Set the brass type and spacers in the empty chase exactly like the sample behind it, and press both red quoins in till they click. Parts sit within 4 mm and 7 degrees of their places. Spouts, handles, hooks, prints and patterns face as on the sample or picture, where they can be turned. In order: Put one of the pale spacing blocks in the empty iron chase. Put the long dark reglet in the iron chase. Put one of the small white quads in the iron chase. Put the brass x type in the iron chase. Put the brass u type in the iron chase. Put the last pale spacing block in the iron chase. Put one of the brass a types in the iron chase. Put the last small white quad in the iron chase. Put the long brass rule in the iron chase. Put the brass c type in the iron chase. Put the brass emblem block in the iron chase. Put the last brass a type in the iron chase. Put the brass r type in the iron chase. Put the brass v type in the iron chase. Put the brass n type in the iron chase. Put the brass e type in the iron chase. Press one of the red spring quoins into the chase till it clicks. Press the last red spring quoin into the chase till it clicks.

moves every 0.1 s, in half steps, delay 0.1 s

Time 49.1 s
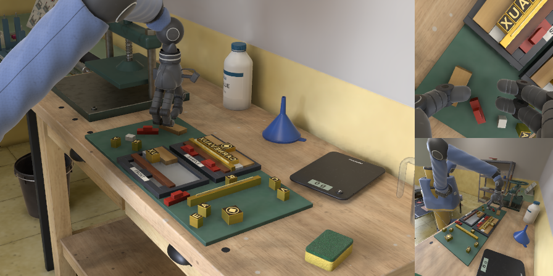C525 R473670656500600499454499411038t500469658i515529661m485529660e450560553

R508510543504530499500e527538537
R502502520502516500500
R497498507
R496502501
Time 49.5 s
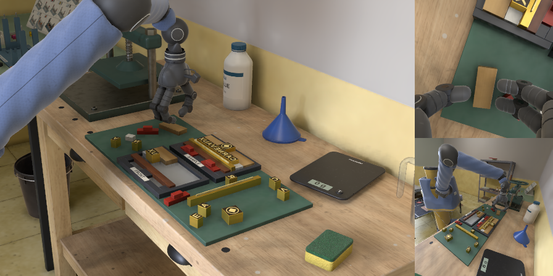C525 R475672665500600499437499423038t500469658i515529661m485529660e453565558

hold
hold
hold
R497500495502504500500
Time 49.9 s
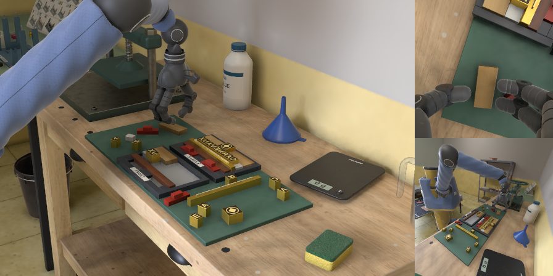C525 R475673665500600500437500422038t500469658i515529661m485529660e453565558

R498504490500510500500
R498510490500510500500
R497514495500508498500
R497520495
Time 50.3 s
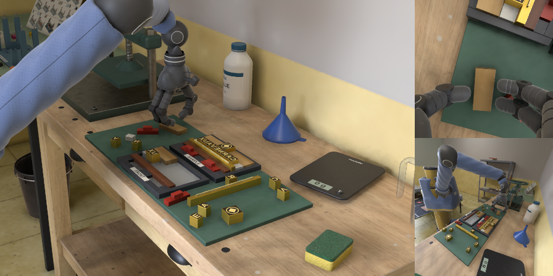C525 R475675663500600500433500426038t500469658i515529661m485529660e455566556

R497522497500502500500t500505500i500495500m500496500
R498518498m500495500
R498510498t500505500i500494500m500495500
R498504498i500494500m500495500
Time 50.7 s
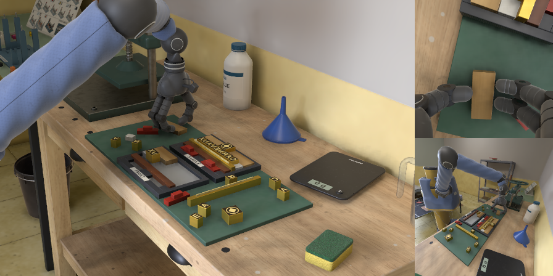C525 R475680663500600500431500427030t500473658i515525661m485526660e456568557

Rt500500499i500498499m500499499
R498500498t500501499i500498499m500498499
R498498498i500498498
R498494498
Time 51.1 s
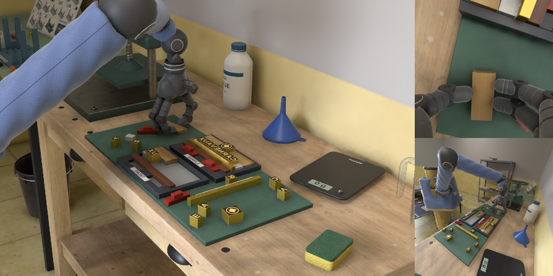C525 R475680663500600500431500427030t500472658i515524660m485524660e456568557

R498490498t500503499i500497499m500497499
hold
Rt500503499i500497500
Rt500504499
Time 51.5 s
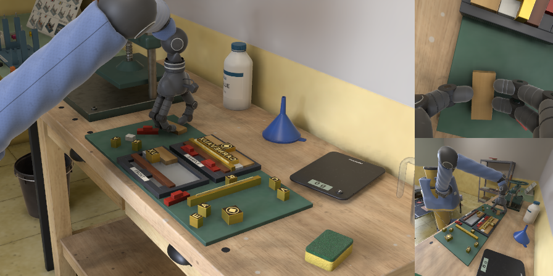C525 R475679663500600500431500427029t500473658i515523660m485523660e456568556

Rt500505499i500496499m500497499
Rt500506498m500496499
R498490498i500495498m500495499
R498482498t500507497i500494498m500495498
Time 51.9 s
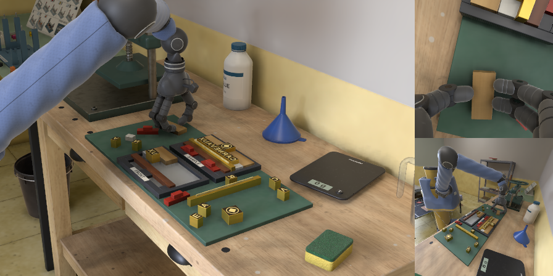C525 R475679663500600500431500427028t500473659i515524661m485524660e456567556

R498466498m500494498
R497452497
R501452479500502500500t500508496i500493497m500493497
R506462454500504500500e505498458
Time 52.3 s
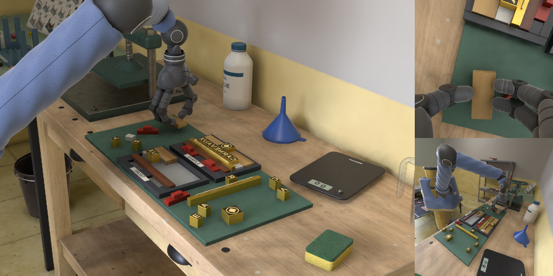C525 R475671661500600500431500428028t500473659i515523661m485523660e453564554

R512470417500508500500t500510496i500492497m500492497e515506423
R514474390500510500500e516510400
R514478374498512500500t500511495i500491496e515512388
R516482371498512498500e513518388
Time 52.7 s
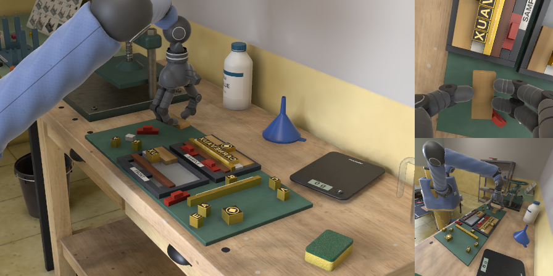C525 R478666641500600501426500432028t500473659i515523661m485523661e456565533

R516490373498512498500i500490496m500491496
R516498371496512501500
R518506371496512501500
R516512373496512501500
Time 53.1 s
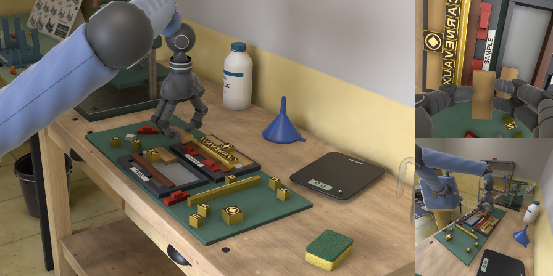C525 R482666614500600500421500439028t500473659i515523661m485523661e458572508

R514516382496510499500t500512494e500540402
R514518392496510499500e487524415
R511514413496508499500e475500436
R507510433496506499500e469484456
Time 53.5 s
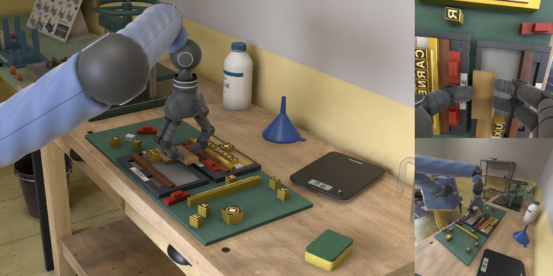C525 R486671592499600500417499444028t500473659i515523661m485523661e456578489

R503504458e472476478
R501502477498502500500e480478492
R500502492e486480501
Re489482505
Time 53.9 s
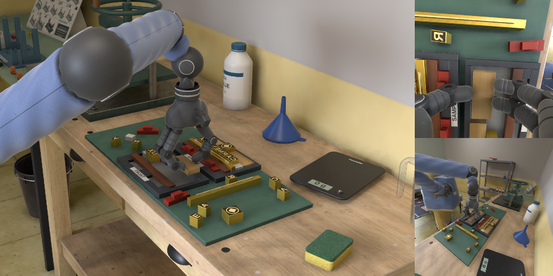C525 R487672587499600499416498446028t500473659i515523661m485523661e451573486

hold
R498498498
R498498498
hold
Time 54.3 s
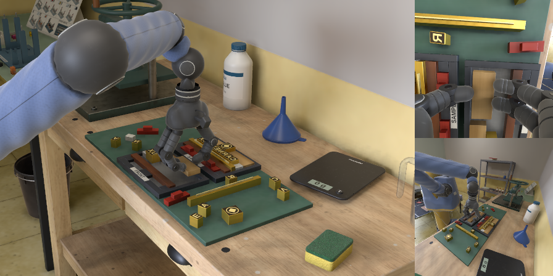C525 R487672586499600498416498446028t500473659i515523661m485523661e450572486

hold
R498504502e499496504
R501514504e498492509
R498520502e498492509
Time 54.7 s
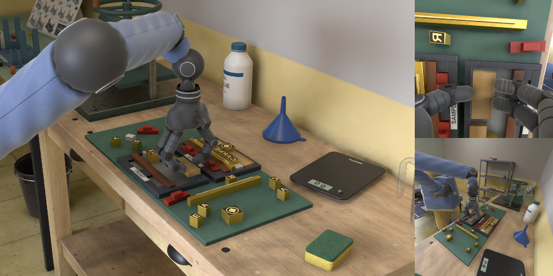C525 R487674587499600498416498446028t500473659i515523661m485523661e449570487

R498518500e497494507
R500514498e495490507
R502508500e494488508
R504502499e492486508
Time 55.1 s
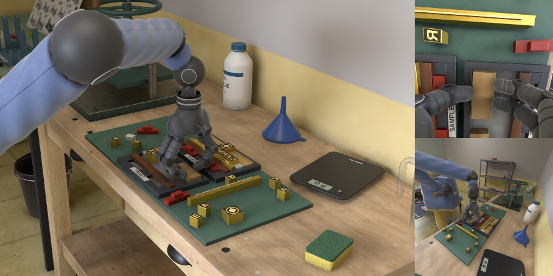C525 R487678587499600498416498446028t500473659i515523661m485523661e447567489

R503500497e490486509
R502498498e493490506
Re500498502
hold
